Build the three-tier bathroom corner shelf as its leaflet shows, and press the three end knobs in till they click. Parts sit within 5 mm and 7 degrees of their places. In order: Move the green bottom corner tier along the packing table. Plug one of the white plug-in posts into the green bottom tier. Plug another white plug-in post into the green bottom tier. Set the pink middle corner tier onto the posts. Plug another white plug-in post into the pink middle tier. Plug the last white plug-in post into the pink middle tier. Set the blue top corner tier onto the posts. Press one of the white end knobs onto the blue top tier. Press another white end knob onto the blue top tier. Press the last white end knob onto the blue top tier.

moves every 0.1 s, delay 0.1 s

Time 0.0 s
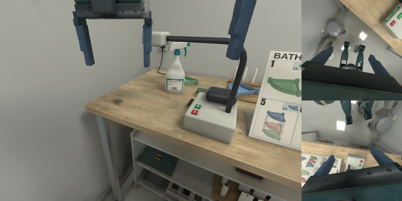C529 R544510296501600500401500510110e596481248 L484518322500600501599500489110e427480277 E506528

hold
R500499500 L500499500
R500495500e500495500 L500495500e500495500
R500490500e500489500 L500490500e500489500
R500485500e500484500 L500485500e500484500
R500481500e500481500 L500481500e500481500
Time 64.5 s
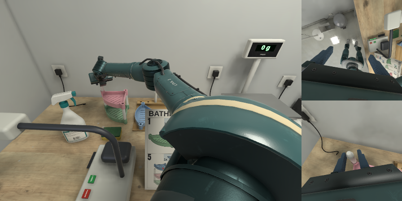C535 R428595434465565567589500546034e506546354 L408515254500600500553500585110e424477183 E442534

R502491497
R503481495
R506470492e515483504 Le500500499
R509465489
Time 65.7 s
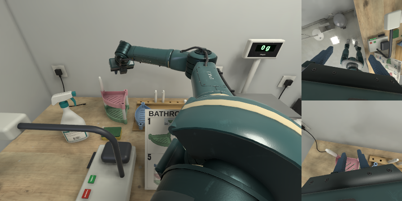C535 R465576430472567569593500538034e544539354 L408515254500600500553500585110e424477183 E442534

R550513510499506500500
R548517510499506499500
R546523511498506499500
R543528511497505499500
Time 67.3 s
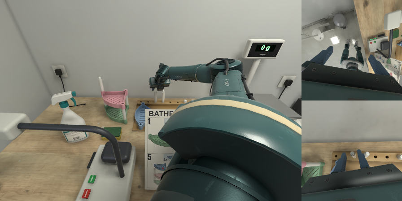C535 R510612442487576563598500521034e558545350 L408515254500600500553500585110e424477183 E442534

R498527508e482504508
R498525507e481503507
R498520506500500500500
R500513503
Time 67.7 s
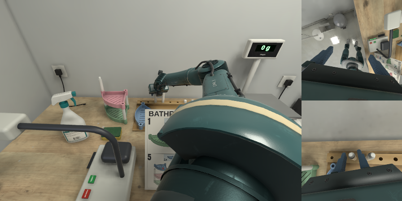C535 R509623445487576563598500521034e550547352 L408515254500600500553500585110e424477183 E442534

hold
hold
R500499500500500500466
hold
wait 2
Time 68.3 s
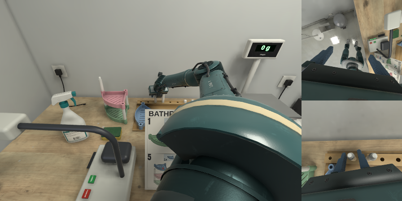C535 R509624445487577563598500521034e550547353 L408515254500600500553500585110e424477183 E442534

hold
hold
hold
hold
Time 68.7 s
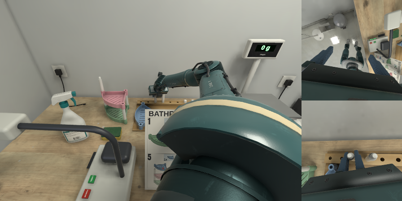C535 R509624445487577563598500521017e550547353 L408515254500600500553500585110e424477183 E442534

R500499500
R500491500
R499482500
R495475498499500500500
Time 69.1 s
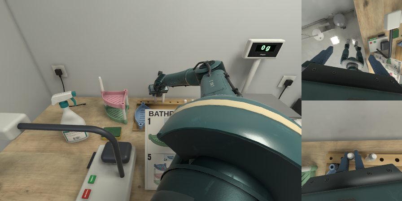C535 R509620445487576563598499521017e551546352 L408515254500600500553500585110e424477183 E442534

R489472497498501500500
R482468494497503500500
R475466489497504500500
R471467483499504500500
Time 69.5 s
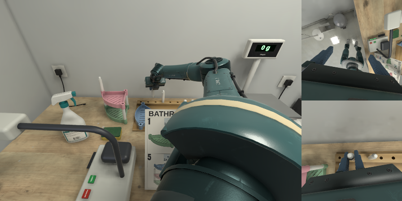C535 R502607442489579561598500517017e553544352 L408515254500600500553500585110e424477183 E442534

R469470478501503500500
R468473475503503500500
R467475474503503500500
R466478475503504500500
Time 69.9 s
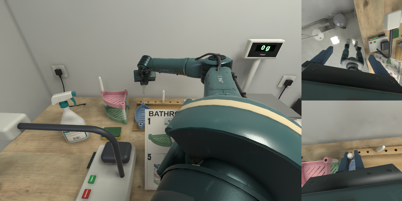C535 R488594432492576564599500513017e552542352 L408515254500600500553500585110e424477183 E442534

R463481477503504500500
R460486481501502500500e474492506
R460491485e471489506
R467496491498499500500e473493505
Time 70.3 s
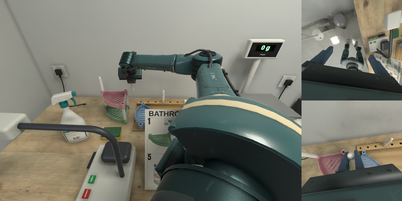C535 R471587423494575566600500509017e542539355 L408515254500600500553500585110e424477183 E442534

R475501496
R487502499
hold
hold
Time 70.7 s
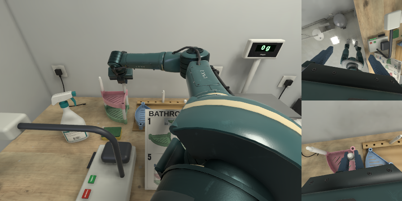C535 R464588422494576565600500510017e536538356 L408515254500600500553500585110e424477183 E442534

R500500500499500500500
hold
R499501504
R499501511
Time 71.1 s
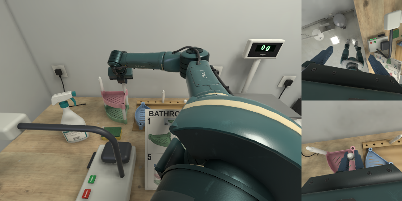C535 R464588423494576564600500510017e535538356 L408515254500600500553500585110e424477183 E442534

R499502517
R498503522
R498503522
R498503519
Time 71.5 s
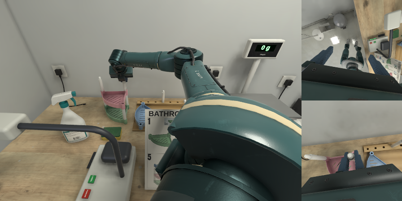C535 R463589432494577564600500510017e530539356 L408515254500600500553500585110e424477182 E442534

R499504513501500500500
R500505506
R500507501
R500510500
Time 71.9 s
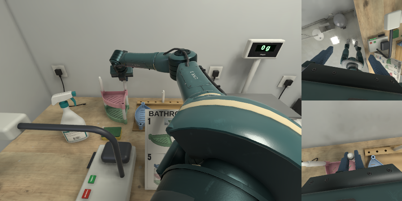C535 R463591435494576565600500510017e527540356 L408515254500600500553500585110e424477183 E442534

R500511500
R500509500
R500506500
hold
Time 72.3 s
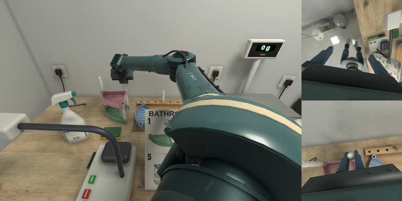C535 R463595435494576565600500510017e526541356 L408515254500600500553500585110e424477183 E442534

hold
hold
R500502500500500500517
hold
hold
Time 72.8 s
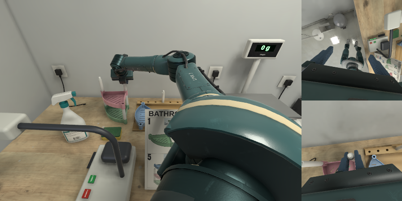C535 R463595435494576565600500510026e526541356 L408515254500600500553500585110e424477183 E442534

hold
R501494499
R501485496
R501474492
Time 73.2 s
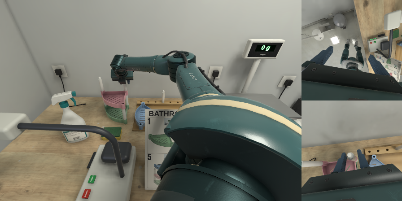C535 R463594435494576565600500510034e528540356 L408515254500600500553500585110e424477183 E442534

R503465490
R512465492497500500500
R528472498493502500500
R541484503490504500500
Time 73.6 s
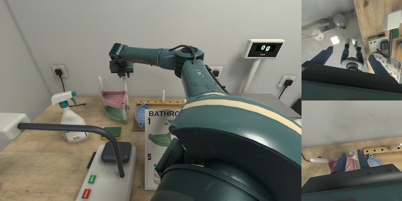C535 R467580431494578563600500509034e535536356 L408515254500600500553500585110e424477183 E442534

R549496503489506500500
R552506502488508500500
R553511501487509500500
R550518502488509500500
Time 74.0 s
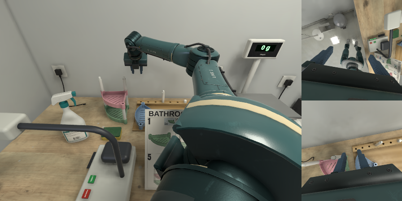C535 R489579432500587549600501499034e544537354 L408515254500600500553500585110e424477183 E442534

R546525504489508500500
R541531508493505500500
R538535511498501499500
R534537513501498499500
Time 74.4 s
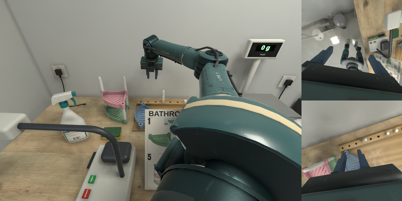C535 R508590435504593537599500489034e550541353 L408515254500600500553500585110e424477183 E442534

R530537514
R525533512501498500500
R519526510502498499500
R511516506
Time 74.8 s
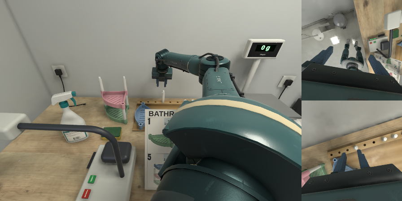C535 R521606440503592538600499493034e551544352 L408515254500600500553500585110e424477182 E442534

R504507502
hold
R500499500
hold
R500505501
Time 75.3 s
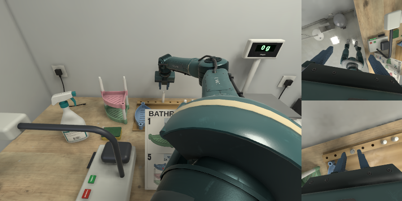C535 R523608441504592539600499493034e551544352 L408515254500600500553500585110e424477183 E442534

R500516502e494501502
R500524504500500501500e489503503
R500527505
R500527505
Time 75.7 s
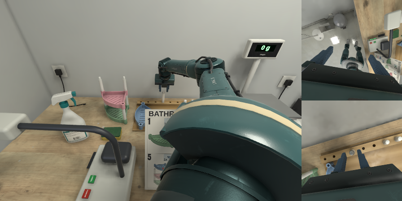C535 R523616442503592539600500493034e547546354 L408515254500600500553500585110e424477183 E442534

R500524504
R500517503
R500508501
hold
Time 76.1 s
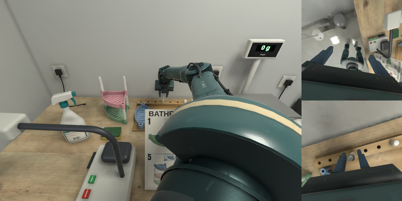C535 R523625444503592539600500493034e542550354 L408515254500600500553500585110e424477182 E442534

hold
R500499500500500500466
hold
hold
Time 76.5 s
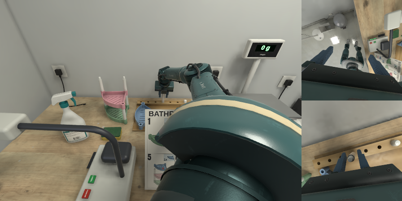C535 R523625444503592539600500493027e542550354 L408515254500600500553500585110e424477183 E442534

hold
hold
hold
R500495500
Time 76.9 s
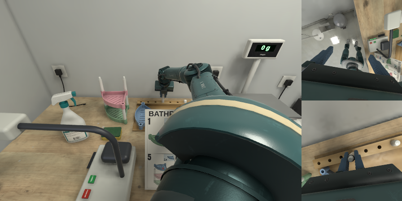C535 R523625444503592539600500493017e542550354 L408515254500600500553500585110e424477183 E442534

R500486500
R498479496
R493475489499502500500
R487473481499505500500
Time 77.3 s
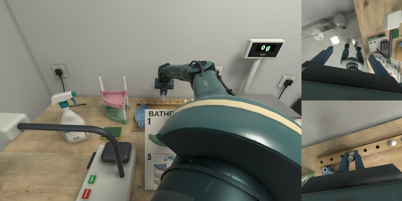C535 R522618442503592539600500493017e547546354 L408515254500600500553500585110e424477183 E442534

R481471474499506500500
R478470469498507500500
R477470467497508500500
R474471467498507500500
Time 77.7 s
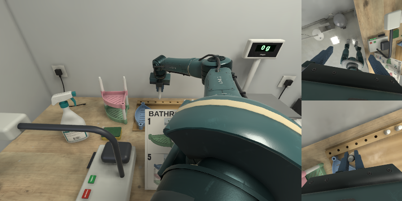C535 R514605431506593537599500483017e555542351 L408515254500600500553500585110e424477183 E442534

R472474467498506500500
R470477467497504501500
R467479467
R465483468497500500500
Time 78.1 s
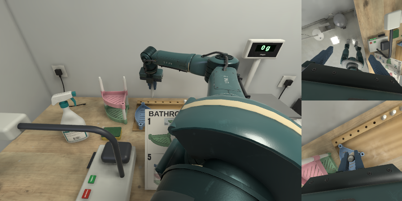C535 R501594417508593535597501476017e555541351 L408515254500600500553500585110e424477183 E442534

R462486469497499500500
R459490470e478491506
R458494473500499500500
R457496476502499499500
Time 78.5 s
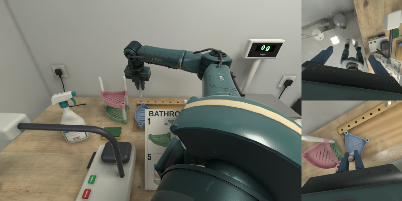C535 R484588404508594533597500476017e546538354 L408515254500600500553500585110e424477183 E442534

R458500478503499499500
R462502482504498500500
R471503487503498500500
R482502493502499500500
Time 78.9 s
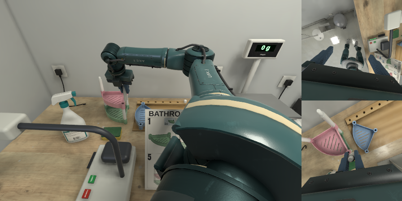C535 R467588395508592537598501479017e535536356 L408515254500600500553500585110e424477183 E442534

R492500497501500500500
hold
R501500500
hold
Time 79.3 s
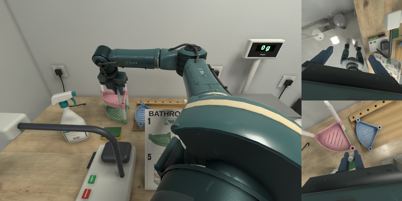C535 R464588394508592539598501479017e533536356 L408515254500600500553500585110e424477183 E442534

hold
R501502506
R502504511
R503505513
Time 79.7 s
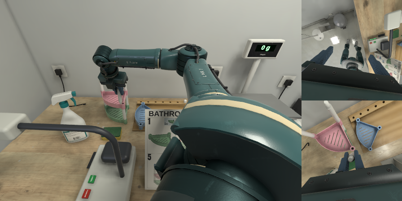C535 R464589396508592539598501479017e533537356 L408515254500600500553500585110e424477183 E442534

R503504512
R502505507
R500506502
R500508501
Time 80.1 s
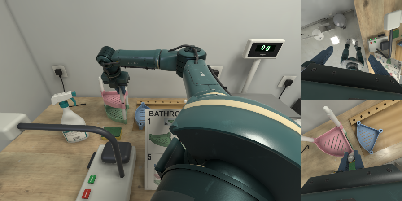C535 R465591399508592538598501479017e532537356 L408515254500600500553500585110e424477183 E442534

R500510500
R500511500
R500509500
hold
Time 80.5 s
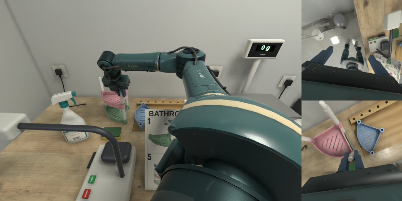C535 R465596399508592539598500479017e532539356 L408515254500600500553500585110e424477183 E442534

R500502500
hold
hold
R500502500500500500517
hold
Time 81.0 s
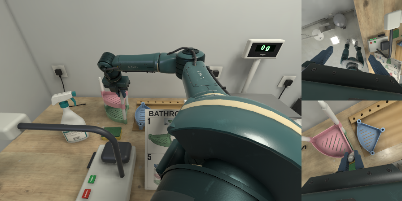C535 R465596399508592539598501479018e532539356 L408515254500600500553500585110e424477183 E442534

hold
R500500500
R500495499
R500486498e502492499
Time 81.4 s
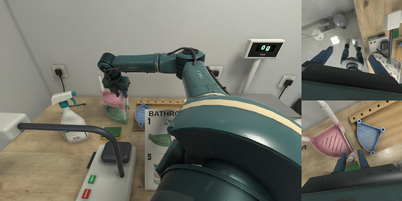C535 R465596399508592539598500479034e532539356 L408515254500600500553500585110e424477183 E442534

R499475496
R498466493
R500467489500502500490
R504476484500506499500
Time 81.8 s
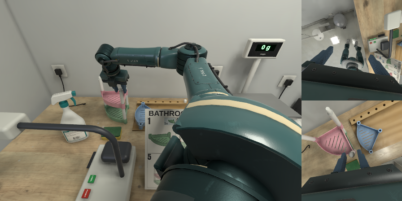C535 R465584397508592539598501479034e533534356 L408515254500600500553500585110e424477183 E442534

R515491480501509498500
R530503479502509499500
R541515483503510499500
R542525490503511499500
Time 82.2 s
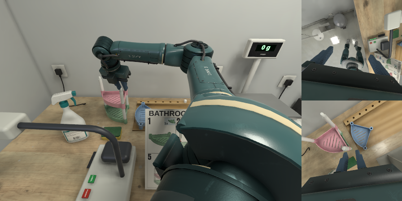C535 R474581389514591540594501467024e542536354 L408515254500600500553500585110e424477183 E442534

R537534497501512499500
R530540503498514500500
R525542508497515502500
R522544511496515503500
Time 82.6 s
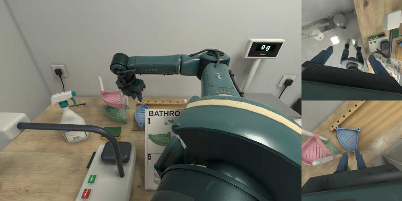C535 R489597388521591537586500449024e551541352 L408515254500600500553500585110e424477183 E442534

R518544513496514503500
R515542514497513502500e496504502
R512536513498510502500e494502503
R509528510499508502500
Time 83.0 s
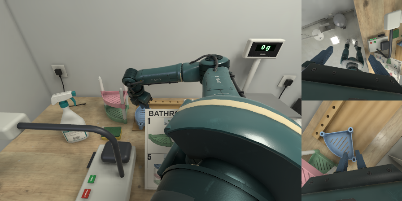C535 R497616393524593527574500432024e550543353 L408515254500600500553500585110e424477182 E442534

R505517506499505501500
hold
hold
R500499500
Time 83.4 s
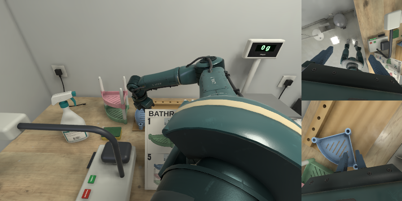C535 R499622396525594524570500428024e549544353 L408515254500600500553500585110e424477183 E442534

hold
R501505501
R502514501
R503521502
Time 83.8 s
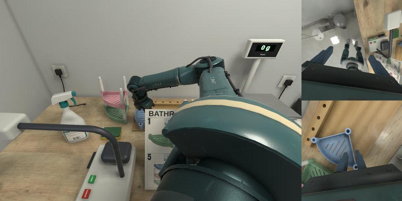C535 R499625396525594524570500428024e548544353 L408515254500600500553500585110e424477183 E442534

R503525502
R503525503
R502523503
R501516502
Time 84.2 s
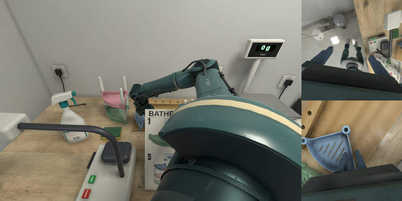C535 R500635397525594524570500428024e545547354 L408515254500600500553500585110e424477183 E442534

hold
R501501500
R500500500500500501476
R500500500
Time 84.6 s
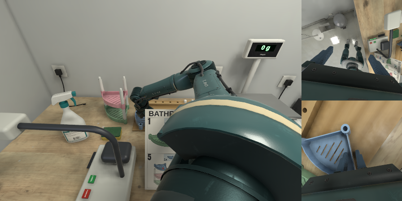C535 R501637397524594524570500428022e544547354 L408515254500600500553500585110e424477183 E442534

hold
hold
hold
hold
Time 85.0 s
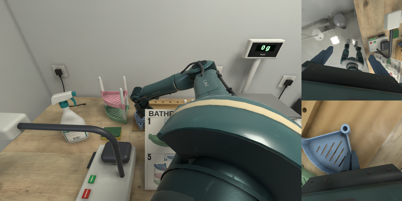C535 R501637397524594524570500428002e545547354 L408515254500600500553500585110e424477183 E442534

R500499500
R500491500
R500482500
R501476500
R501472501501498500500
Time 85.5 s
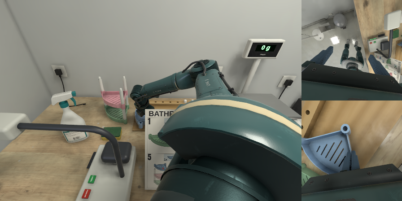C535 R501632397524594524570501428002e548546353 L408515254500600500553500585110e424477183 E442534

R502468503501495499500
R503465505501493499500
R503469504501493500500
R503477503500494500500
